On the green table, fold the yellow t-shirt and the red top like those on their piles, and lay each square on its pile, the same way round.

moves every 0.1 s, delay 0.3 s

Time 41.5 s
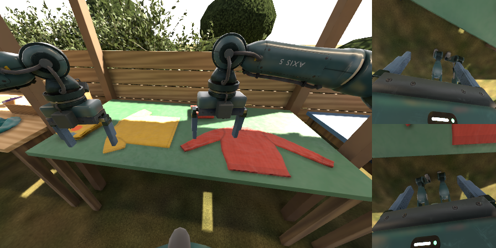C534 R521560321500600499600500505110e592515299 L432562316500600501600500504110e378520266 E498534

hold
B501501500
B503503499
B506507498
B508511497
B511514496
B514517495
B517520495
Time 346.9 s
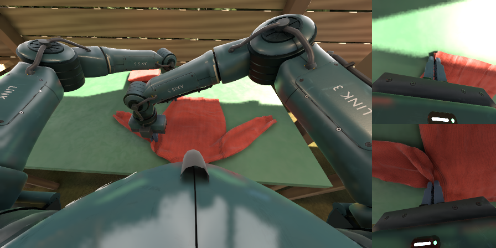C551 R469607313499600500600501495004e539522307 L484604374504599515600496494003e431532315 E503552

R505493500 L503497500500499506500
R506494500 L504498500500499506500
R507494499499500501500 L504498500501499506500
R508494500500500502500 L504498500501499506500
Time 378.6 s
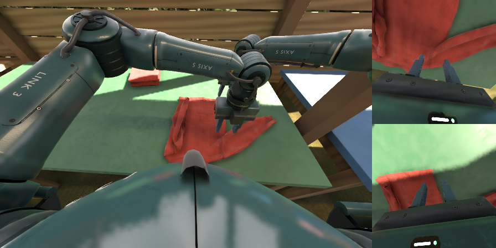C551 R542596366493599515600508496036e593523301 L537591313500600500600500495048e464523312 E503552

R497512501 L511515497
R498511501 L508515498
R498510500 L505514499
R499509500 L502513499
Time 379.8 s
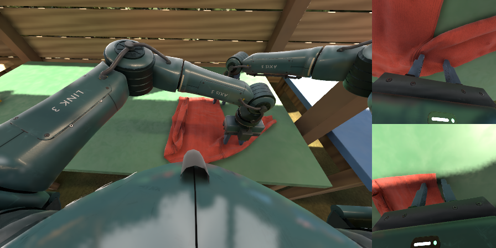C551 R540607367492599515600508496036e589527303 L544605311500600500600500495048e473532310 E503552

R500502500 L500502500
R500503501 L500503500
R500503501
R499503500 L500502500
R499503500500500500495 L500503500500500500497
R499504500 L499503500
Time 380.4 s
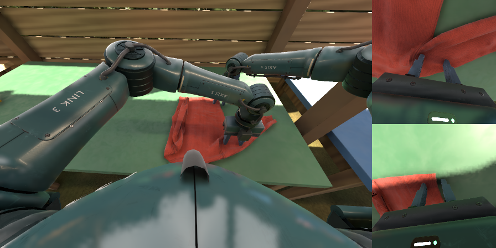C551 R540608367492599515600508496036e589528304 L544606311500600500600500495048e473532310 E503552

R497503500500500500495 L498503500500500500491
R496503500 L497503500
R496503501500500501495 L496503501500500500495
R496503501 L496503501
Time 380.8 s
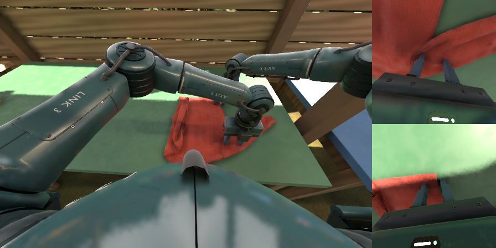C551 R540608367494599515600507496029e589528304 L544607312500600500600500495040e472533310 E503552

R496503500500500501496 L496503501500500501495
R496503500 L496503501
R496503500500500501496 L496502501500500500495
L496503501
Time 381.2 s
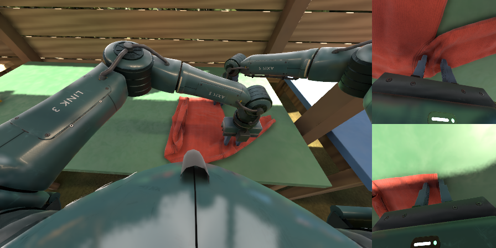C551 R539608367494599515600507496022e588528304 L543607312500600500600500495031e471532311 E503552

R497502500500500501495 L496503501500500500494
R497503500 L496502501
R498503500500500500497 L496503501499500501495
R498503500 L496503500
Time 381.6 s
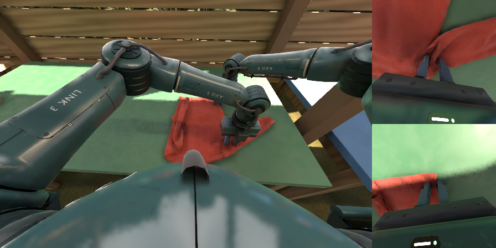C551 R538608367493599516600508496015e588528305 L542607312500600501600500495022e470532311 E503552

R498503500500499500497 L497502500500500500495
R498504500 L496503501
R499504500499500500497 L496503501500500501497
R498504500 L496503501
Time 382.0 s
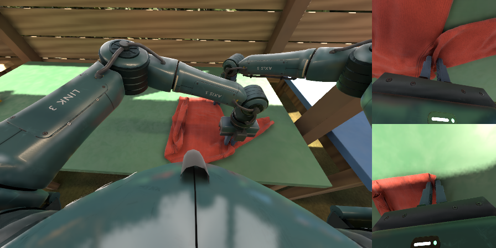C551 R537608367493598516600508496005e587528305 L541607312500600500600500495010e469532312 E503552

R498504500 L497503501500500500495
L496503501
R498503500 L496503501
hold
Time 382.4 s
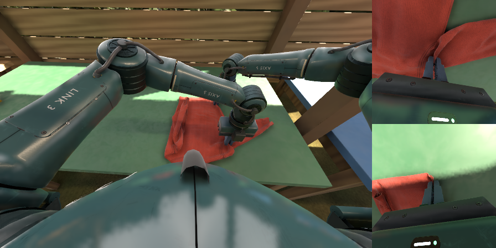C551 R536608367492599515600508496003e587529305 L540607312500600501600500494004e468532312 E503552

R499504500 L498502500
hold
hold
L499503501
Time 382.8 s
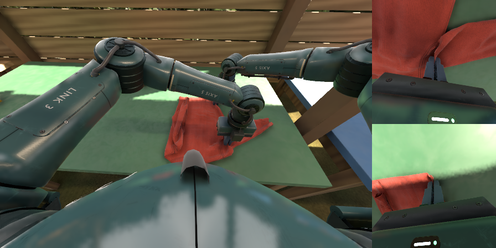C551 R536608367493599515600508496003e586529305 L539607312501600501600499494003e467532312 E503552

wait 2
R500502499500500499500 L498500501
R499500500500500497500 L497497501
R499499500500501497500 L497495500499499499500
R499497500500501497500 L497494500
R498496500500500497500 L497493501500500499500
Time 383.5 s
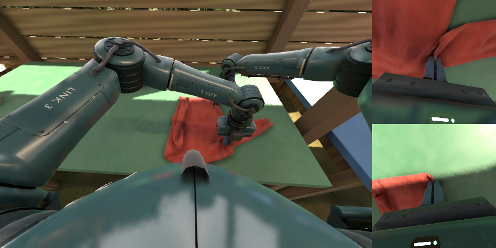C551 R536608367494599515600506496003e585528305 L539606312500600500600500494003e467531312 E503552

R498496500500500496500 L496493500500500499500
R498496500499501496500 L495493500500500499500
R498496500499501496500 L495493501500500498500
R497496500500501496500 L494494501
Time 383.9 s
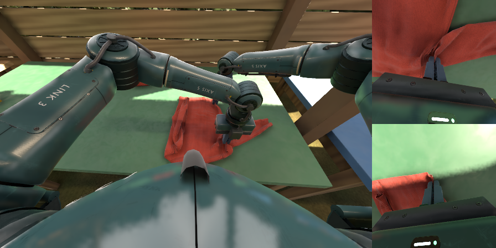C551 R535607367499599516600501495003e583527306 L537603312502600500600498495003e464530313 E503552

R496496500500501495500 L493494501499500498500
R495496500500501494500 L491494500499500497500
R495496501500501493500 L488494501500500496500
R494497501499501492500 L486494501500500495500
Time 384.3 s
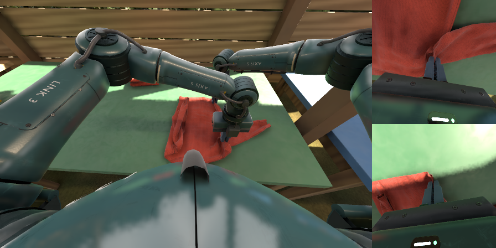C551 R534605367506599515600495494003e579525307 L534600312505600499600495495003e460528314 E503552

R493497500499501491500 L484494501499500495500
R492498500500502491500 L484495501499500495500
R492498501500502491500 L485497501499500495500
R493500500499501492500 L486500501500500495500
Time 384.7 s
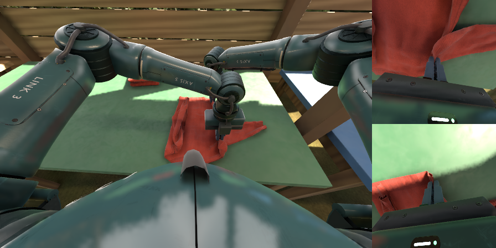C551 R531603367518597514598483493003e571524309 L528598312512599499599488495003e450527315 E503552

R493502500499501492500 L487503501500500496500
R493502500500501492500 L489505500499500497500
R494502500500501492500 L490505500499500496500
R495502501500501493500 L491505500500500496500
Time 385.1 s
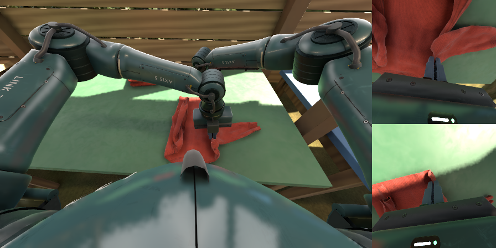C551 R528603367532594512595469490003e561525310 L522598313519598499598481495003e439527316 E503552

R495502501500501493500 L492505500500500497500
R495502500499501494500 L493505500500500497500
R496502500500501495500 L494505501
R497502500500501496500 L495504501500500499500
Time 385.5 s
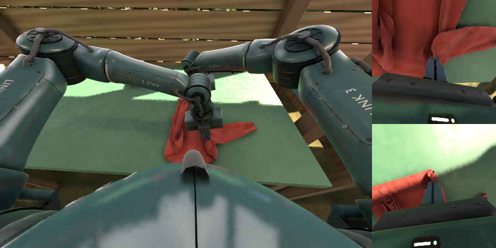C551 R525604368542590512590459489003e552528310 L518600313524597498597475495003e433529315 E503552

R497502500500500497500 L495503500500500499500
R497502500500500497500e492508500 L496503500
R497502500500501497500e493511500 L497503500500500499500
R498502500499501497500 L497503500500500498500
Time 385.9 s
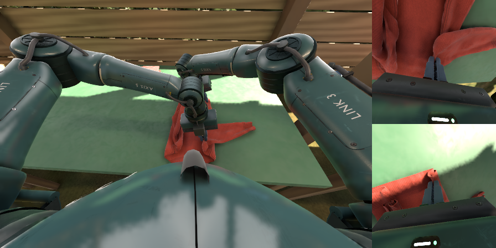C551 R524605368547588511588454488003e546530310 L516601313526596498596474495003e429531315 E503552

R498502500500500497500 L497502500
R498502500500500497500 L498502500
R499502501500500497500 L499502500500500499500
hold
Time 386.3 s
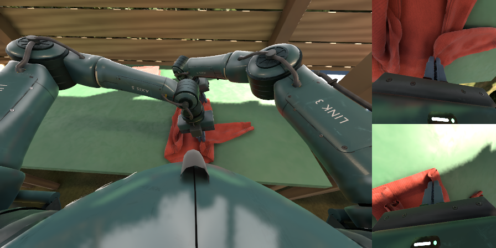C551 R523606368551585510586450488003e543534309 L514603313528596498596472495003e427532314 E503552

L499500500
hold
hold
hold
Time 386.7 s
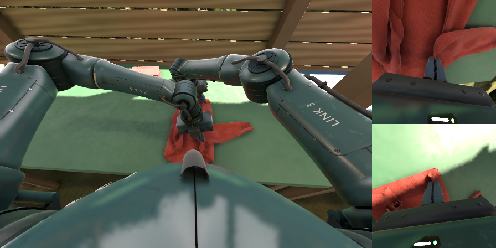C551 R522606368553584510585448488003e541536309 L514603313529596498596471495003e426532314 E503552

R499500500500501500510
R498499500500501500508
R497499500 L499500500
R497499500500500500506
R497499500 L499500500
R497499500500499500511 L499500500
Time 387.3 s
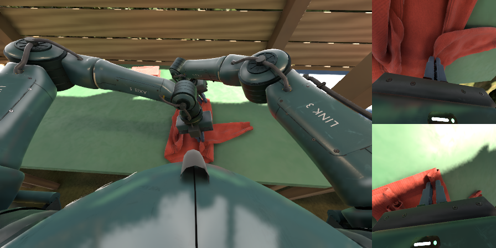C551 R522606368553584510584448487011e540536309 L514603313529596498596471495003e426532314 E503552

R497499500 L499500500
R496499500 L498500501
R495499500
R494499500 L499500500
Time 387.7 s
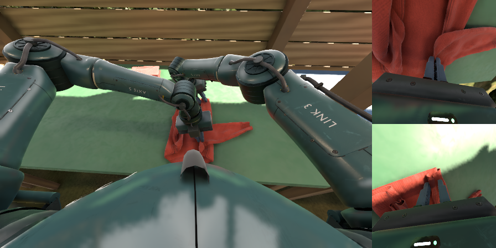C551 R521605368553584510585448488022e539536309 L513603313529596498596471495003e425532314 E503552

R494500500 L499500499
R494500500
R494500501 L499500500
R494499501
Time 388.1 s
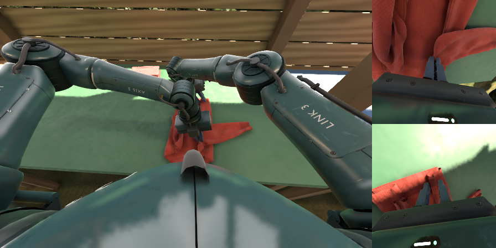C551 R518605368553584510585448488022e536537308 L513603313529596498596471495003e425532314 E503552

R494499500 L499500500
R494499500
R494494501500500502500
R495488501500500504503
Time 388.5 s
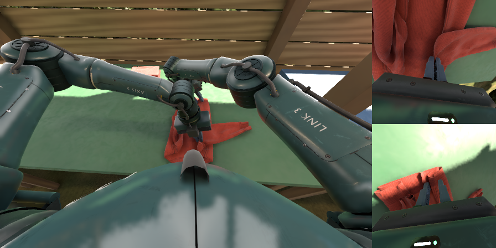C551 R516605368553584510585448488022e533538307 L512603313529596498596471495003e424532314 E503552

R497486501500500504500 L500499500
R497486500500500504500
R497488500500500505500
R499489500500500505500
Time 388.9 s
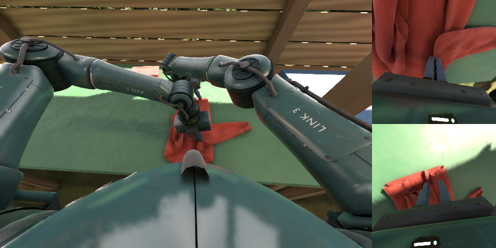C551 R513601368550586510586451488025e534535307 L512603313529596498596471495003e424532314 E503552

R501491500500502504500
R503492499500505504503
R506493498500506504500
R510492498500507504500
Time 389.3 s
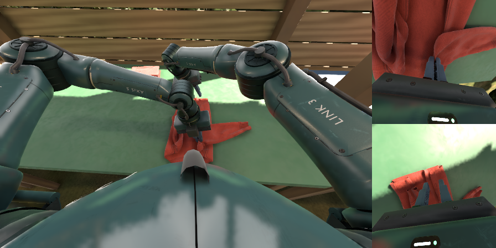C551 R513596368544589510590457487025e538531308 L512603313529596498596471495003e424532314 E503552

R513492497500507504500
R516493496500508504500
R519493495500508504500
R521494494500508505500
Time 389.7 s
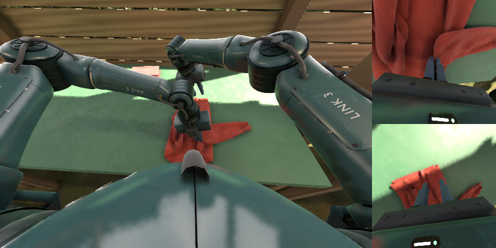C551 R516593368539592506590463479028e545527309 L512603313529596498596471495003e424532314 E503552

R523494494500509505500
R524495494500510505503
R524496493500509505500
R523498493500509506500
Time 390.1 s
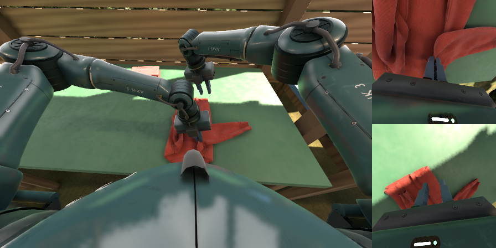C551 R525590365534594502589469468028e558523310 L512603313529596498596471495003e424532314 E503552

R521499492500510505500
R519500491501511504500
R518500490501512503500
R519500489501512503500
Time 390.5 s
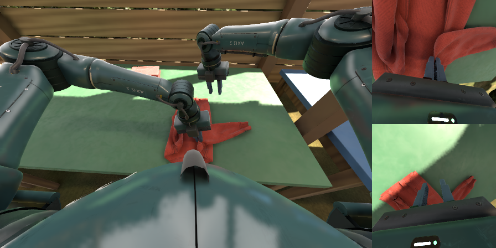C551 R535588362526597498586476455031e571520308 L512603313529596498596471495003e424532314 E503552

R519501488501511503500
R519501488502511504500
R519501487502511504500
R518500486501511503500
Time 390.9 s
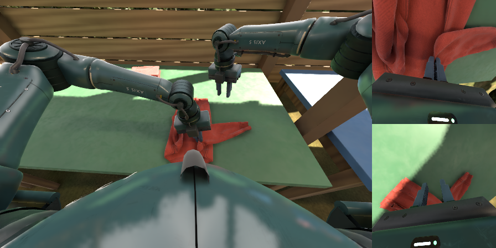C551 R544588357520598496576482438031e583519305 L512603313529596498596471495003e424532314 E503552

R516501486501511503500
R515501486501511503500
R515501486501510503500
R513501486501510503500
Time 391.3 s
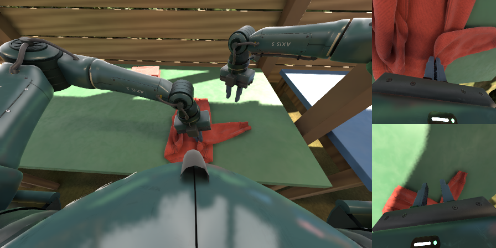C551 R551589352514599496567487427031e594518299 L512603313529596498596471495003e424532314 E503552

R511501487501510503500
R510501488501509503500
R509501488501508503500
R507502488501508503500
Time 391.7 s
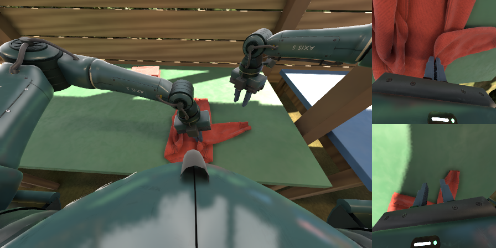C551 R557589346509599496555491417031e603518293 L512603313529596498596471495003e424532314 E503552

R506503489501508502500
R505504490501508501500
R504505490501508501500
R504507490501507501500
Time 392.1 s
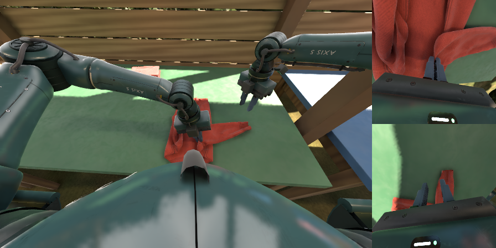C551 R561590341504600497544495410031e609519288 L512603313529596498596471495003e424532314 E503552

R504509490501506501500
R503509491501506502500
R502509491501506502500
R502510491501506501500
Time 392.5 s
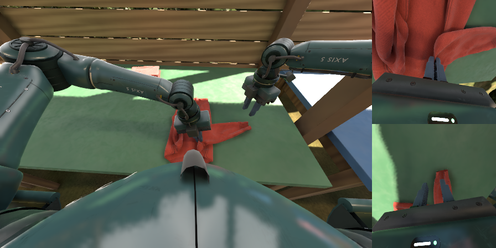C551 R563593336502600498533497406031e613520285 L512603313529596498596471495003e424532314 E503552

R502510491501506501500
R502508492500505501500
R500505495500503500500
hold
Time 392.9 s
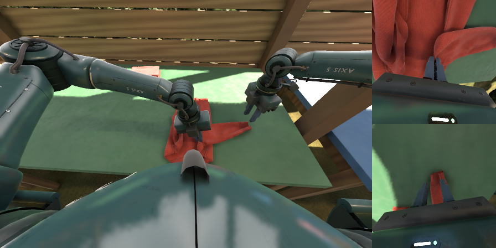C551 R564597332500600500524500403031e617522282 L512603313529596498596471495003e424532314 E503552

R500500500500500500500
hold
hold
R500502500
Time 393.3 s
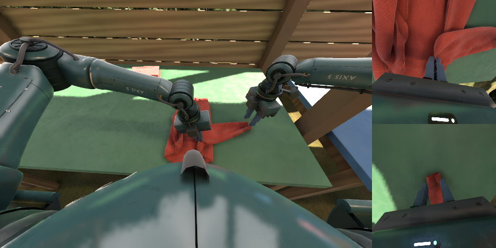C551 R564598330500600500521500402031e617523281 L512603313529596498596471495003e424532314 E503552

R500505500
R499507499
R498508499500500500503
R498509499
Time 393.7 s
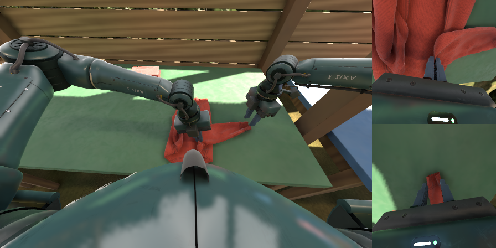C551 R564599330500600500521500402031e617523281 L512603313529596498596471495003e424532314 E503552

R498510499
R498510499
R499509499501499500500
R499507499
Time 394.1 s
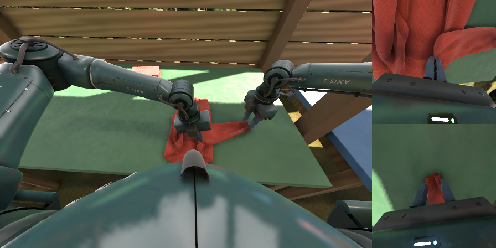C551 R563603330500600500521500402034e617525282 L512603313529596498596471495003e424532314 E503552

R499505499500500500497
R499503500500500500509
hold
hold
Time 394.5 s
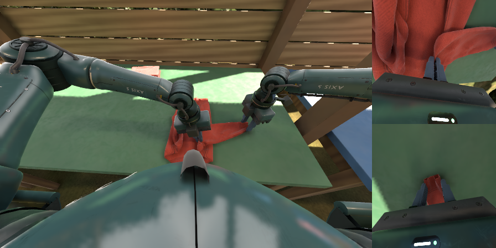C551 R563606330500600500522500402033e616526283 L512603313529596498596471495003e424532314 E503552

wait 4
R500501500
R500502500
R500503500
R500503500
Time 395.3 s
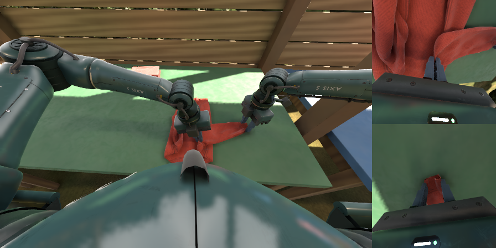C551 R563607330500600500522500402033e616526283 L512603313529596498596471495003e424532314 E503552

R500502500
R500502500500500500496
R500503500
hold
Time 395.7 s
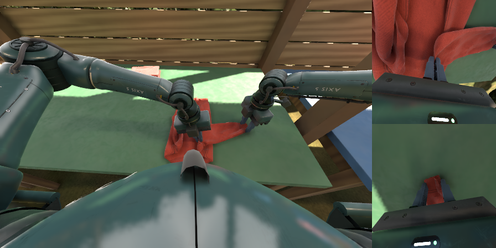C551 R563608330500600500522500402033e616527283 L512603313529596498596471495003e424532314 E503552

R500502500
R500502500500500500496
hold
hold
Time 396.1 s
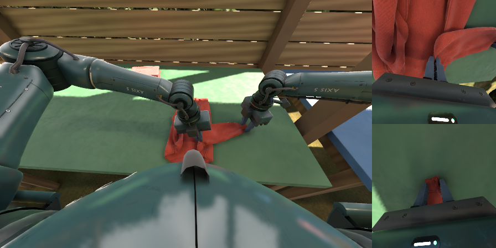C551 R563608330500600501522501402029e616527283 L512603313529596498596471495003e424532314 E503552

hold
R500502500500500500496
hold
R500502500499500500497
hold
